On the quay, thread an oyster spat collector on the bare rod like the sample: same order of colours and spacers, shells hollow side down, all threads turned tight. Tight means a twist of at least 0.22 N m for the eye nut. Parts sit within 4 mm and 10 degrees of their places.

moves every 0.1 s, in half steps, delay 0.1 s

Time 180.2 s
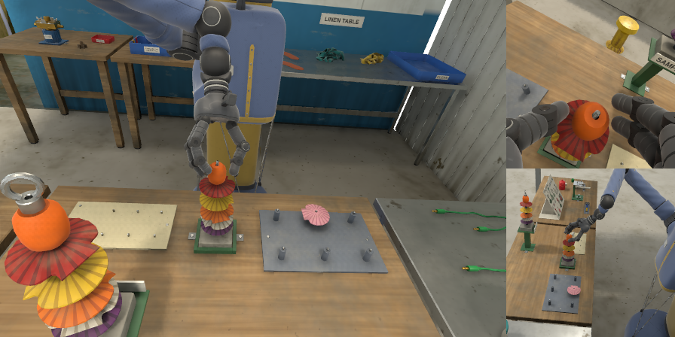C537 R490600381511569429410476463052t500462676i515535678m485538679e380506461

hold
hold
R502494507
R500484515
R498474524
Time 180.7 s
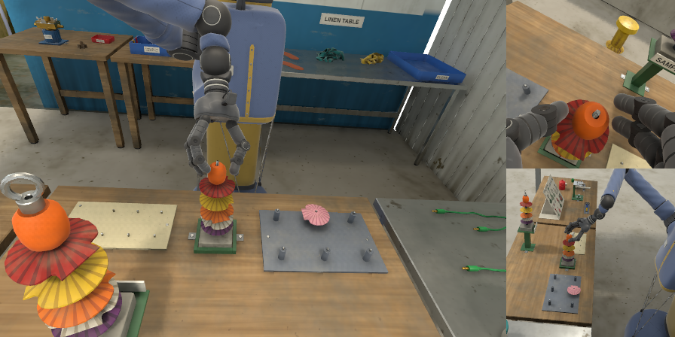C537 R490599382511569429410476463054t500461676i515537678m485538679e380506461

R498470531
R499470529
R500474523500502500500
R500484516
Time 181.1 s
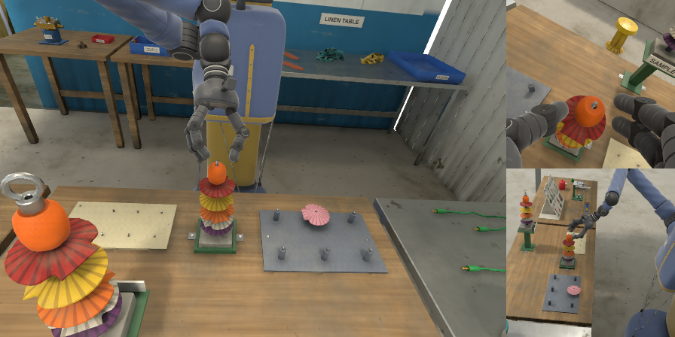C537 R489593387511569429410477464054t500461676i515537678m485538679e378502465

hold
hold
hold
R500494515t500505500i500492500m500494499e499488510
R499486529i500490500
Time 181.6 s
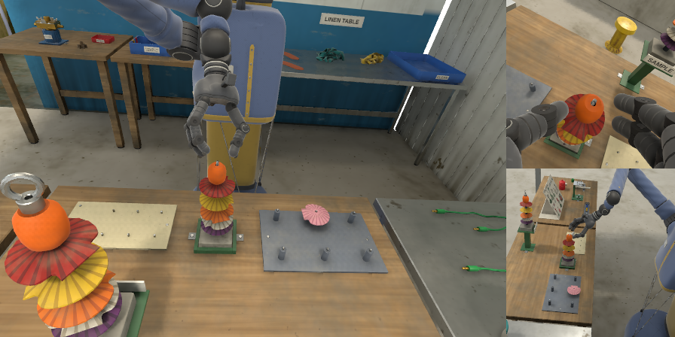C537 R489591388510569429410477464054t500461676i515537678m485538679e378501466

R496480538t500505500i500495500
R489484543t500505500i500496500m500495500
R470496536501506498500t500505500i500498500m500496500
R450510526501514496500m500496500e472494522
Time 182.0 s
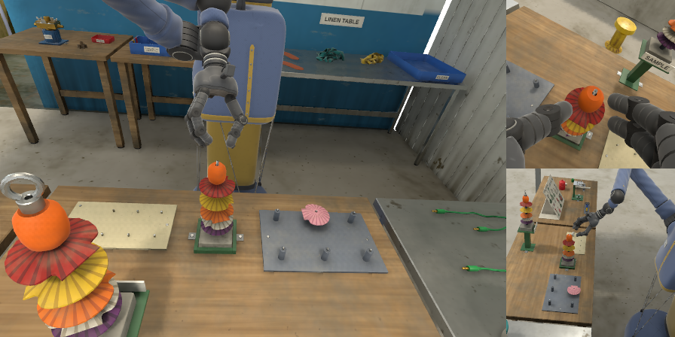C537 R487588395510569429410477464042t500467676i515530678m485532678e376497470

R432526514505530489500m500499500e488474530
R425534503507548481500t500504499i500496500m500497500e502472523
R430534498508556477500t500501500i500499500m500499500e523468516
R436534494508560477500t500504499i500497499m500497499e537464510
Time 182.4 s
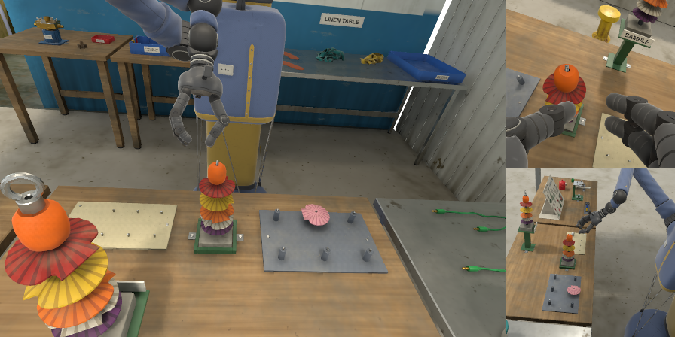C537 R473592398501571429402486484035t500471676i515527678m485529678e373493475

R442530491508562477500t500499500i500501500m500500501e533478498
R445530490508562475500t500499501e527496491
R445532490508562475500t500498501i500502501e529482499
R442530491506562477500e525484500
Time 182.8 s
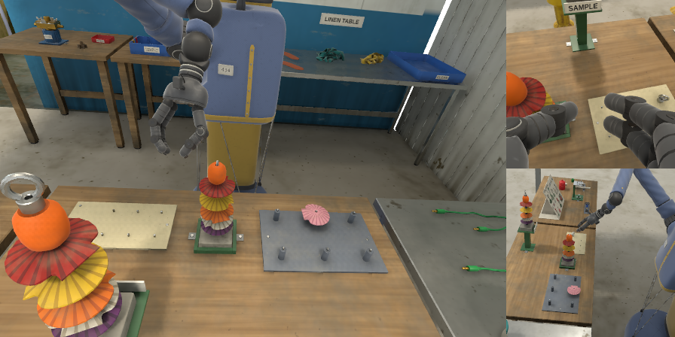C537 R459600397485576437404504528032t500472676i515526677m485528678e378489476

R444528492506562477500e504508491
R443530489508562477500e488526482
R441530489508560475500e485524488
R443530489507560475500e494504500
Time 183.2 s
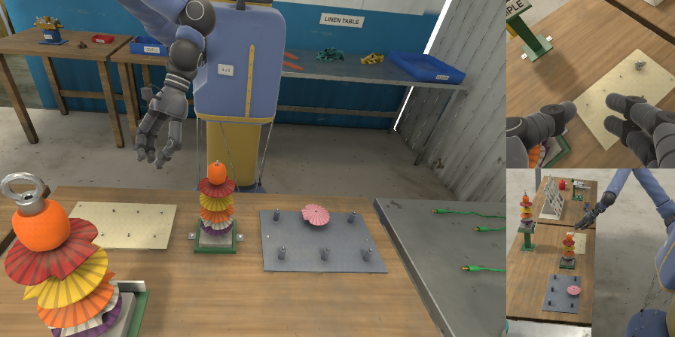C537 R446607394473583451429517568034t500471677i515527678m485528679e379490475

R443528489506560477500e489506501
R443528489508560477500e473526493
R441532489508560475500e457542491
R441530489507560475500e450546493
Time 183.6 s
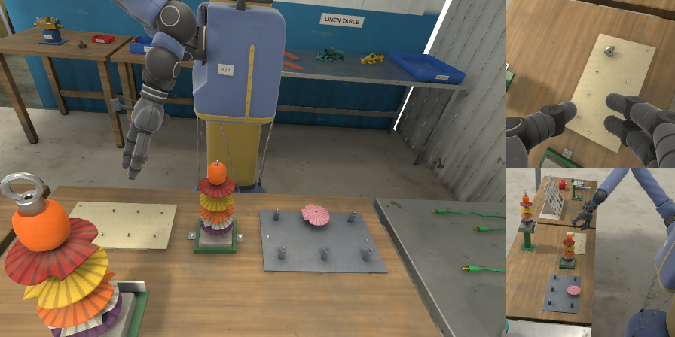C537 R433613392471591469470522593034t500471677i515527678m485528679e375493474

R441528489507560475500e447548497
R439530488507562475500e445550498
R439532488506560477500
R437530488506560477500
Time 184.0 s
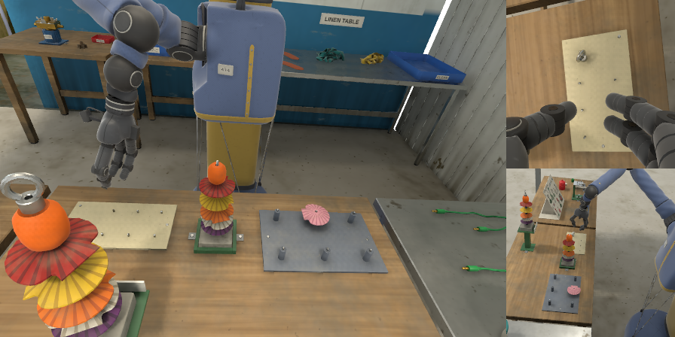C537 R420620390479597486518518597034t500471677i515527678m485528679e364503474

R431532488508560475500
R424536489507556475500
R419542487505546481500e439554521
R421540488503532488500
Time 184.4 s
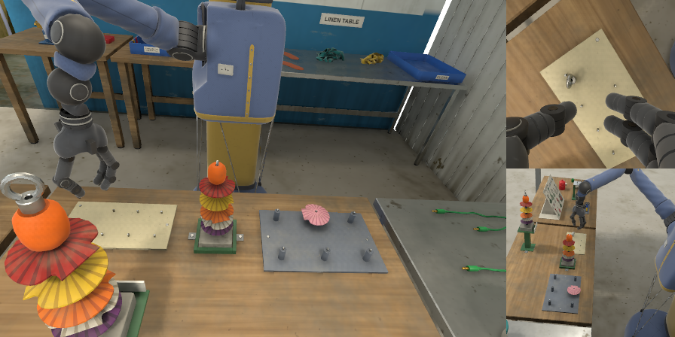C537 R405628387494600498561506579034t500471677i515527678m485528679e349516476

R438532490502516494500
R458522495
R480512499
hold
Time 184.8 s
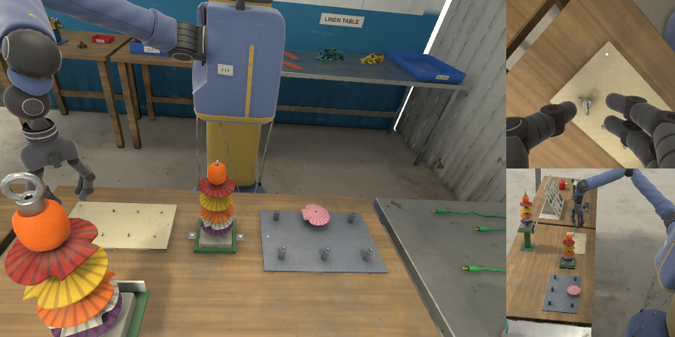C537 R391635385500600501572500569034t500471677i515527678m485528679e342523479

hold
hold
R510512494500494500500
R518528486498488499500
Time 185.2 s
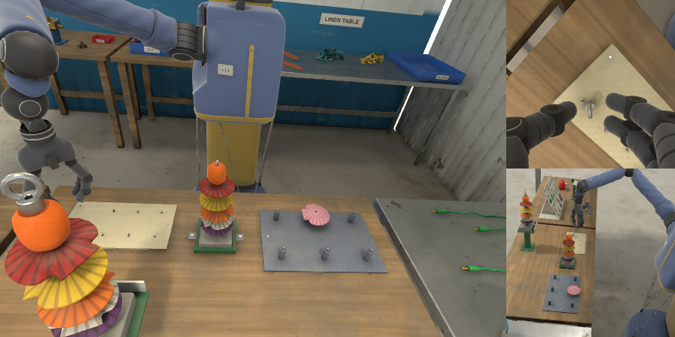C537 R390635385500600500572500569034t500471677i515527678m485528679e342523479

R524544479498484499500
R523550481499482502500e523516469
R518554488499486502500e520518472
R512550495e506522483
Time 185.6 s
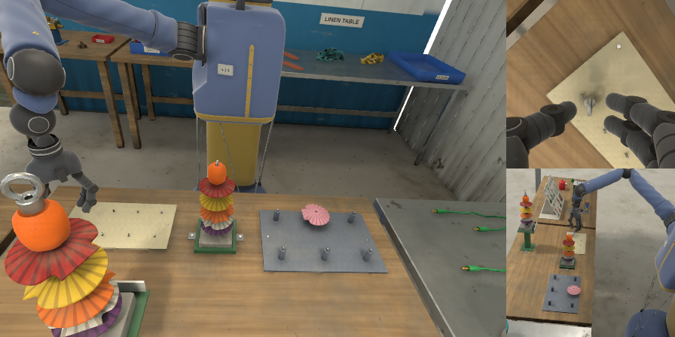C537 R394644381500600500564500577034t500471677i515527678m485528679e346526474

R504538501e494528492
R501524502e489530495
Re492518498
R501502502
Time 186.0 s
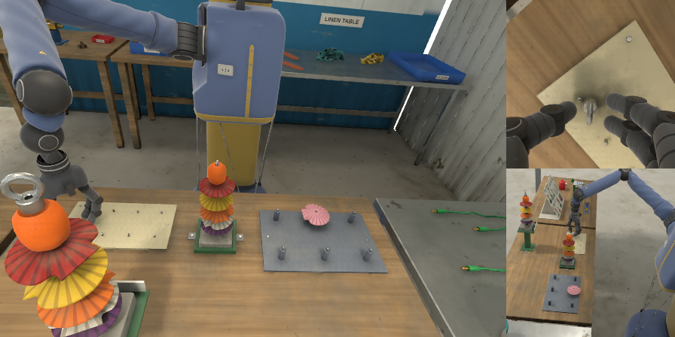C537 R395653380499600500562501578034t500471677i515527678m485528679e346531471

hold
hold
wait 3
R500498500
hold
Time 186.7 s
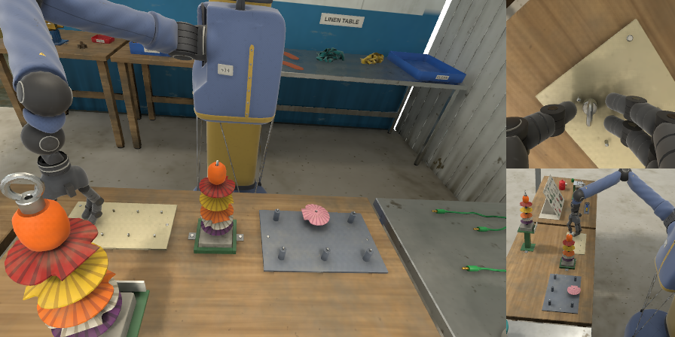C537 R395653380499600500562501578034t500471677i515527678m485528679e345532471

hold
R501500502
hold
R501502502t500505500i500495500m500494500
R503504503
R503504503t500502500i500499500m500498500
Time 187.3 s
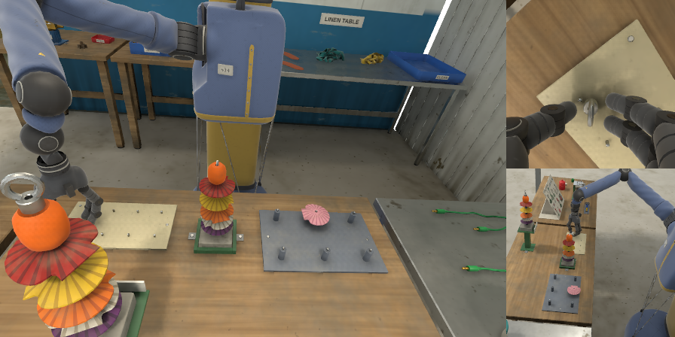C537 R395653380499600500562501578032t500472677i515527678m485527679e345532471

Rt500504499i500497499m500496499
Rt500501500i500499500m500498500
Rt500504499i500497499m500496499
Rt500505498i500495499m500495498
Rt500504500i500496500m500495500
Rt500503501i500497501
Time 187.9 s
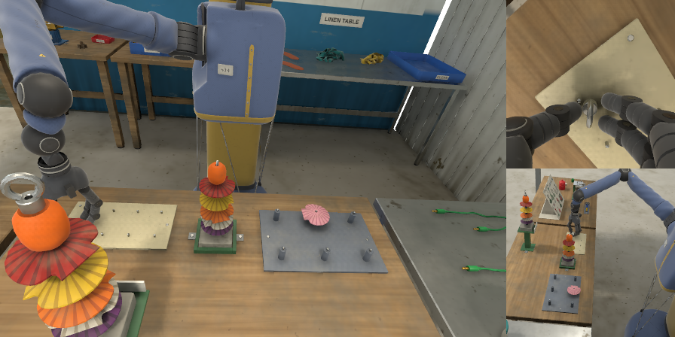C537 R395654380499600500562501578019t500479676i515521677m485520678e345532471

Ri500497501m500497501
Rt500503500i500496500m500495500
Rt500505500i500495500m500495500
Rt500505500i500495500m500495500
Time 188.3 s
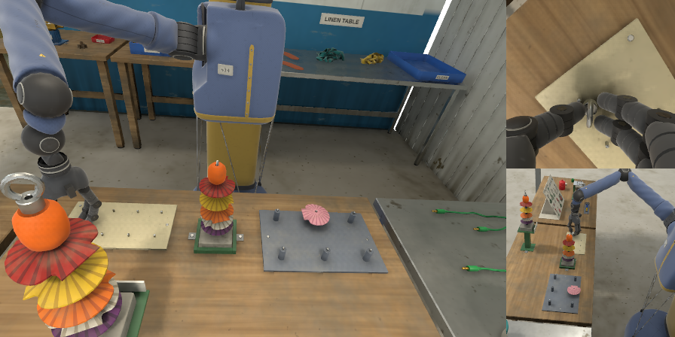C537 R395654380499600500562501578010t500483676i515516678m485514678e345532471

Rt500504500i500495500m500495500
Rt500505500i500495500m500495500
Rt500505500i500495500m500500499
Rt500505500i500495500m500501500
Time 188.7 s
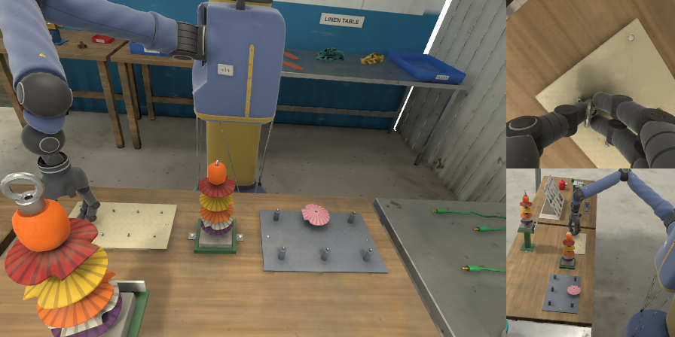C537 R395653380499600500562501578001t500487677i515512678m485510679e345532471

Rt500503498i500497498m500496498
Rt500507496i500493496m500490497
Rt500511494i500489494m500487495
Rt500512494
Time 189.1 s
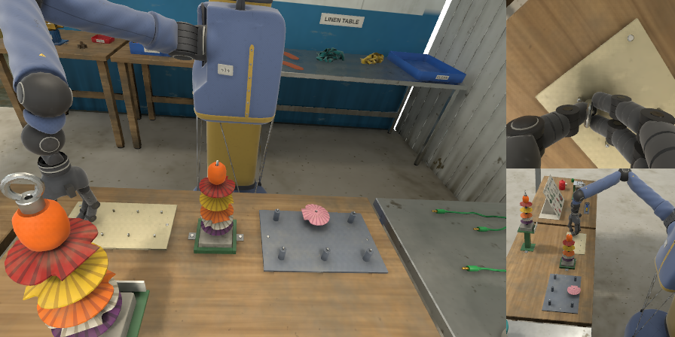C537 R395653380499600500562501578000t500489676i515511678m485509678e345532471

R504494501
R504482501m500491496
R506464502
R510446503
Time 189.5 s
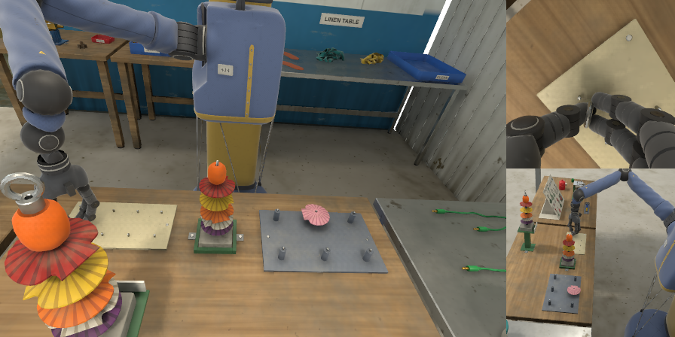C537 R395651380499600500562501578000t500490675i515510678m485508678e345531471

R524428502500490500500
R543414503500476500500e526450503
R557414504500458500500e537442499
R561422503500442500500e543444495
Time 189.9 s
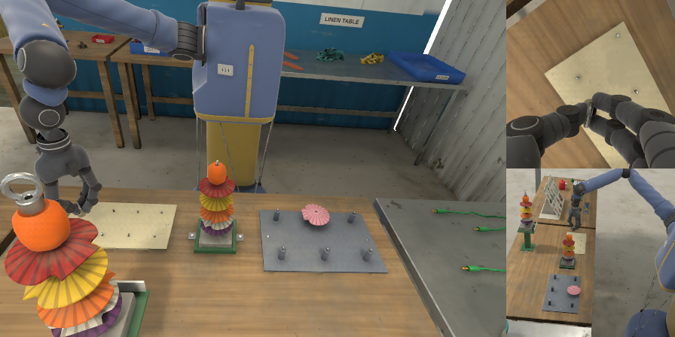C537 R402635380500600499552501585000t500490675i515510678m485508678e348524473

R561436503502434501500e545450493
R559442503502432501500e545454493
R557448504500430500500e542456496
R557448504500430500500
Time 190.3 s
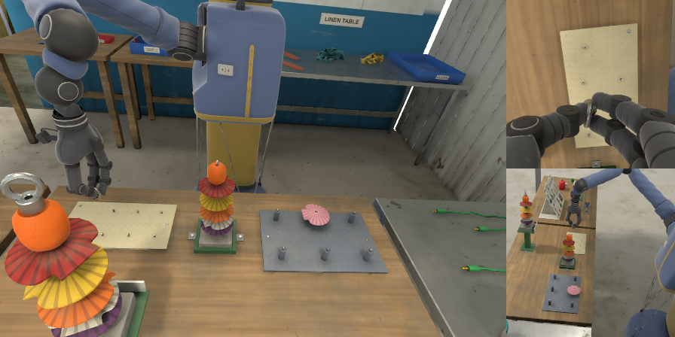C537 R414622380500600500505500600000t500490675i515510678m485508678e357513472

R557450504500430500500
R557450502500430500500
R557450502500432500500
R559448503500432500500e551454501
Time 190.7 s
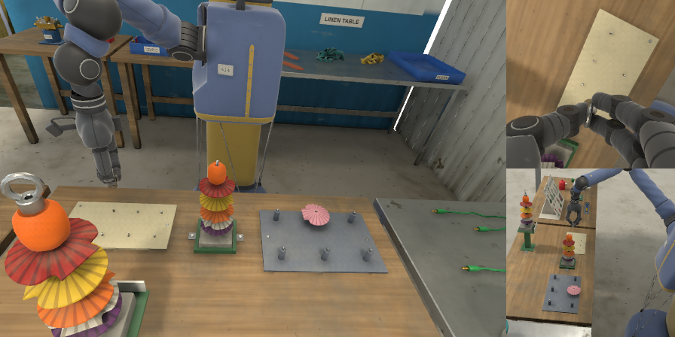C537 R426611381500600500455500589000t500490675i515510678m485508678e366503472

R557450502500432500500e553454503
R557448504500430500500e552456505
R557450504500430500500e552460505
R557448502500430500500e554458506
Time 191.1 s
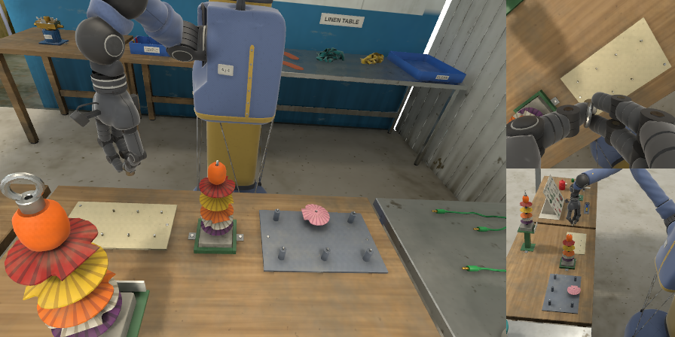C537 R438600381500600500417500555000t500490675i515510678m485508678e377493473

R559450503500430500500i500489495e558458507
R559450503500432500500e556462508
R559452503500432500500e544482499
R559452503500432500500e544484497
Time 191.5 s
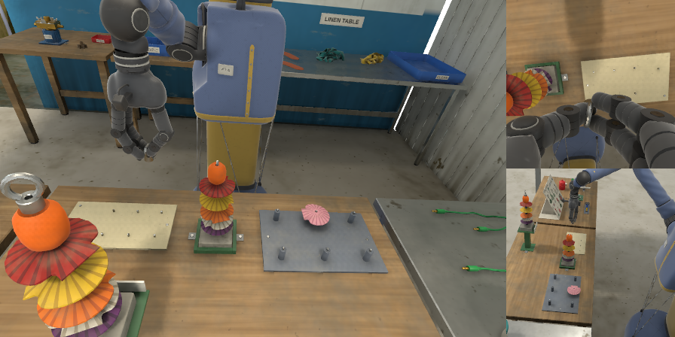C537 R451589381500600500400500506000t500490675i515510678m485508678e389484475

R563458504500430500500
R567460503500430500500
R578468504500432500500
R592476503500436500500
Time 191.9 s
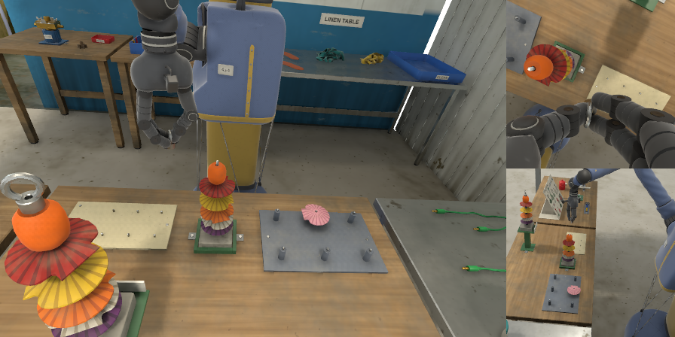C537 R465580381500600500410500456000t500490675i515510678m485508678e401479475

R596488504500448500500
R590504505500466500500
R565518504501484498500
R536526503
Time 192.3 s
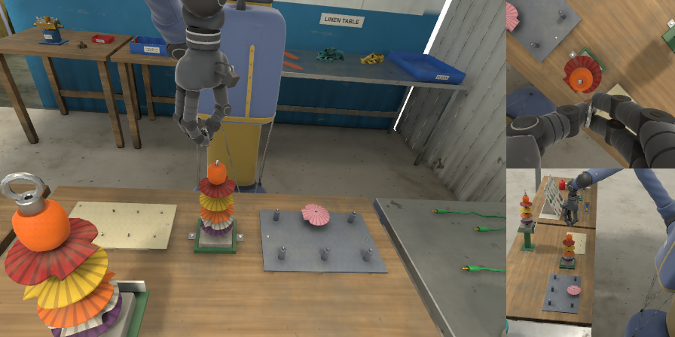C537 R482578382500600500429500430000t500490675i515510678m485508678e417475475

R512522503498500500500
hold
R501502502
hold
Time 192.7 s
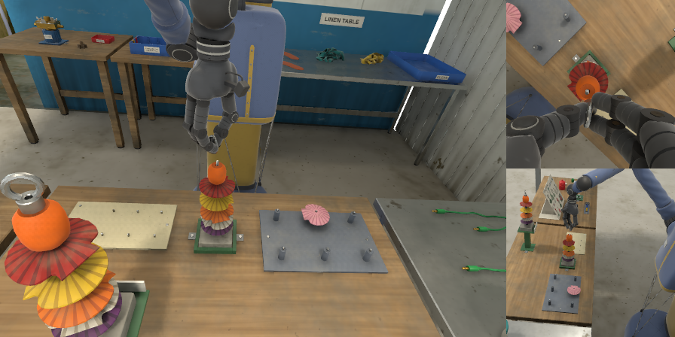C537 R486582382500600500430500428000t500490675i515510678m485508678e418477472

hold
R504502501
R506504502
R508506500
R508506500
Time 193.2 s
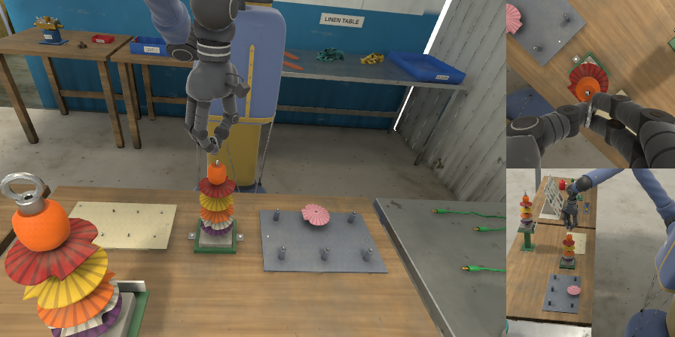C537 R487583381500600500430500428000t500490675i515510678m485508678e418477472

R510506501
R510508501
R508508500
R508506500
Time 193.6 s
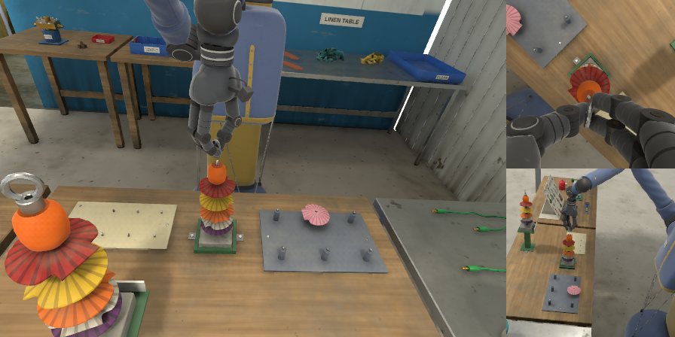C537 R488585381500600500430500428000t500490675i515510678m485508678e419478471

R508506500
R506508502
R501508502
R501508502
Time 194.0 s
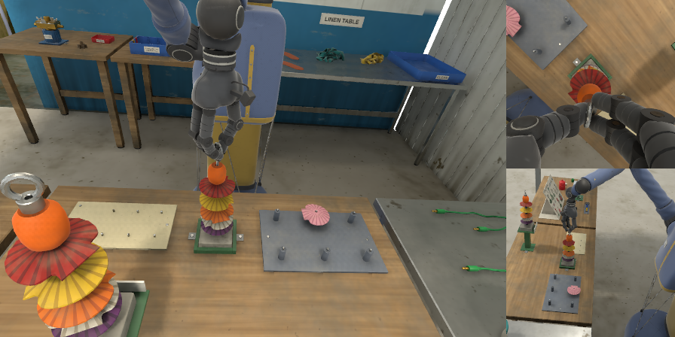C537 R489586381500600500430500428000t500490675i515510678m485508678e420479470

R501508502
R503508503t500510496i500488495m500491497
R503506503
R501506502
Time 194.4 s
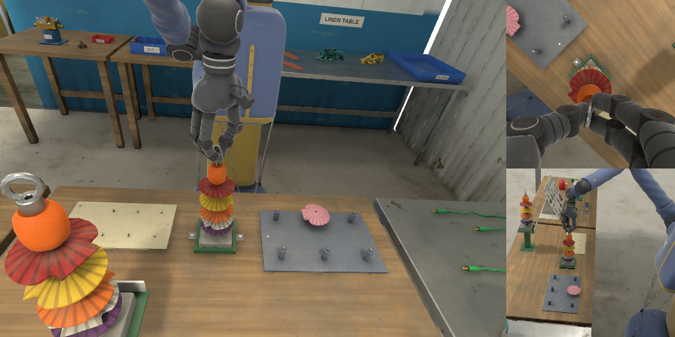C537 R489588381500600500430500428000t500490676i515510678m485508678e419480469

R501506502
R501506502
R501506502
hold
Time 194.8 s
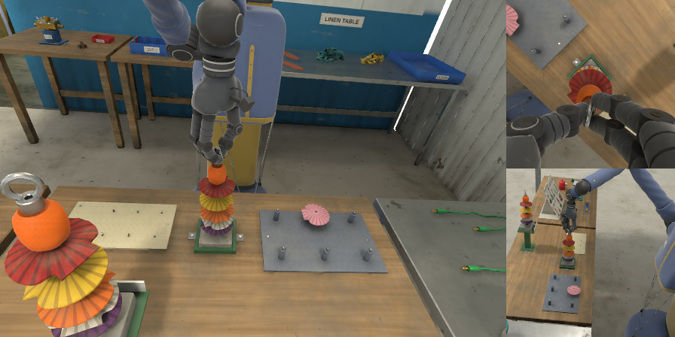C537 R489589381500600500430500428000t500489676i515510678m485507678e419480469

R503504503
R503506503
R501500502
hold
R503500503
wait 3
R503500503500516500500
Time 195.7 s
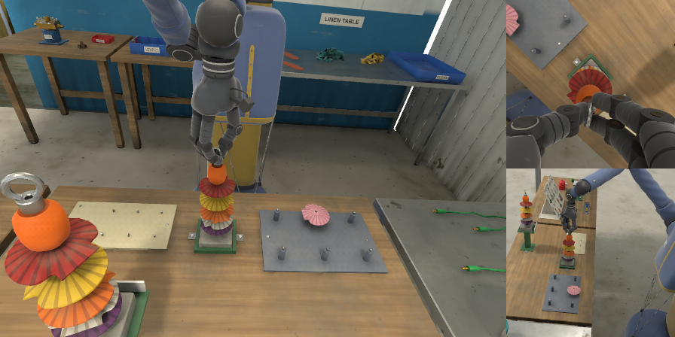C537 R489589381500600500430500428000t500489676i515510678m485508678e419481469

R503500503500536500500
R502500501500556500500
R501500502499572502500
R501500502499588502500
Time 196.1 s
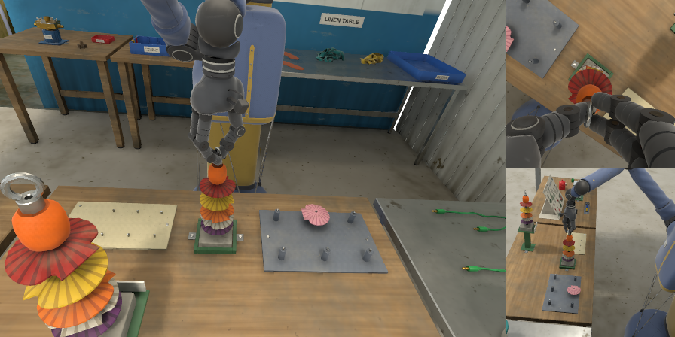C537 R489589381500600501415501447000t500489676i515510678m485508678e418483467

R501500502498598499500
R501500502498604499500
R501500502499602502500
R503500503499600502500e492524482
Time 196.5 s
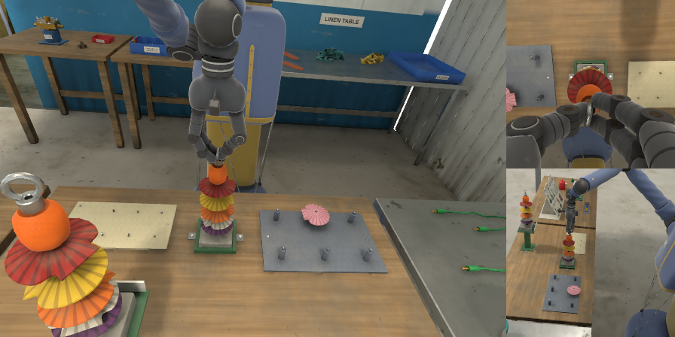C537 R489589381501600500401501515000t500489676i515510678m485508678e412489462

R503500505500600500500
R501502502500598500500
R501500502500598500500
R503500503499598502500e500520485
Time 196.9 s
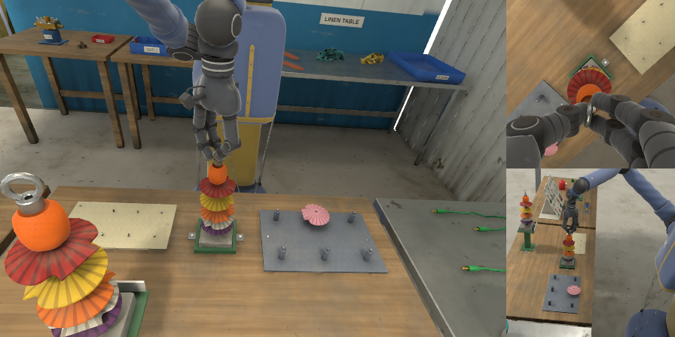C537 R489589381501600500430501572000t500489676i515510678m485508678e409495458

R505500503502598501500
R505500503500596500500e501518488
R503502503500594500500e502510494
R503502503500596500500e505504495
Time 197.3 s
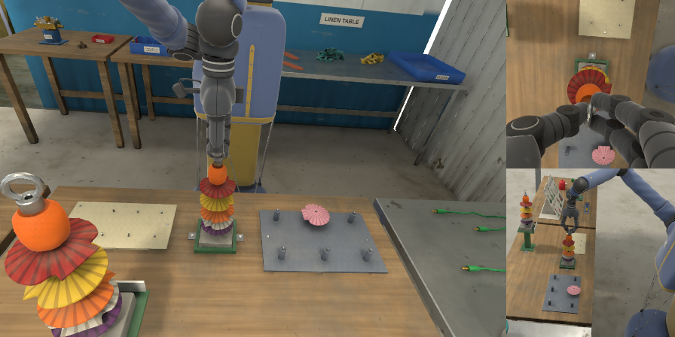C537 R489589381501600500505500600000t500489676i515510678m485508678e407499456

R503500503502594501500e505502495
R503502503502594501500e505502497
R503502503500594500500e504502499
R503502503500594500500e504502499
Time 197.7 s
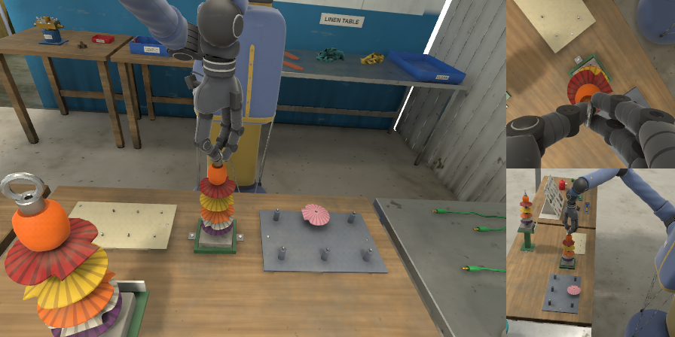C537 R489589381500600500562500579000t500489676i515510678m485508678e408500455

R502502501500596500500e503502497
R502502501500596500500e503502497
R502502501500598500500e503504497
R502502501500598500500e503504497
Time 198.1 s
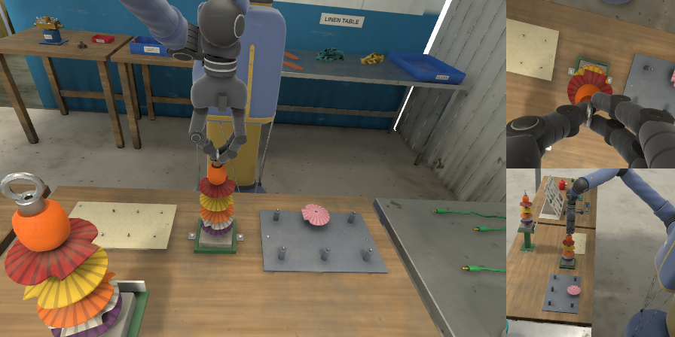C537 R489589381500600500599500511000t500489676i515510678m485508678e408499455

R502502501501598498500e501504496
R502502501501600498500e499504498
R502502501500600500500e500502500
R502502501498598499500e501502498
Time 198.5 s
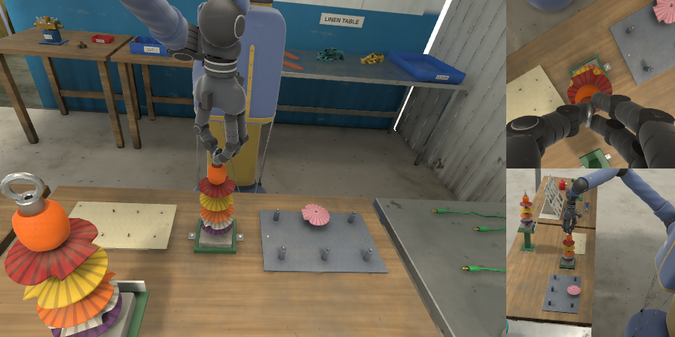C537 R490589381500600500581500441000t500489676i515510678m485508678e409500455

R502502501498592499500e504484509
R500500500500582500500e514462524
R500500500500554500500e514464524
R499500502498524499500
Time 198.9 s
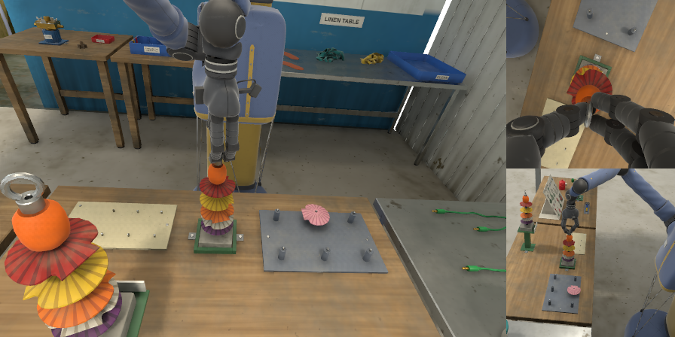C537 R490589381500600501526501404000t500489676i515510678m485508678e411496457

hold
hold
hold
Rt500510496i500490495e503494505
